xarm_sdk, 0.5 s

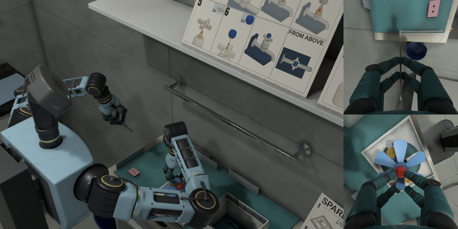R 432 -134 106, 0 -1 -100, -87 49 0, 16, tips 19 -16 131, 19 16 131, -19 16 131, -19 -16 131. L 448 234 180, 33 -1 -94, -94 1 -33, 0, tips 19 6 131, 19 -7 130, -19 -6 130, -19 7 130. Camera -334 -983 1264, 53 60 -60, 72 -69 -5
right.set_servo_cartesian([432.0, -134.1, 105.7, -180.0, -0.5, -119.5])
right.set_gripper_position(119)
right.move_thumb(18.9, -16.1, 130.9)
right.move_index(18.6, 15.8, 131.2)
right.move_middle(-18.6, 16.1, 131.1)
right.move_ring(-18.6, -16.4, 131.0)
left.set_servo_cartesian([447.8, 234.0, 179.9, -160.6, -0.2, -90.5])
left.set_gripper_position(0)
left.move_thumb(18.5, 6.0, 130.7)
left.move_index(18.6, -7.3, 130.2)
left.move_middle(-18.6, -6.5, 130.2)
left.move_ring(-18.6, 6.5, 130.0)

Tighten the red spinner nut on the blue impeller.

right.set_servo_cartesian([421.9, -131.6, 108.7, -179.9, -0.4, -89.2])
right.set_gripper_position(134)
right.move_thumb(19.0, -16.5, 131.0)
right.move_index(18.6, 16.3, 131.3)
right.move_middle(-18.6, 16.4, 131.0)
right.move_ring(-18.6, -16.8, 131.0)
left.set_servo_cartesian([447.3, 234.1, 180.3, -160.6, -0.2, -90.5])
left.move_thumb(18.5, -5.2, 125.5)
left.move_index(18.6, 13.9, 118.0)
left.move_middle(-18.6, 17.5, 114.6)
left.move_ring(-18.6, -17.5, 114.6)
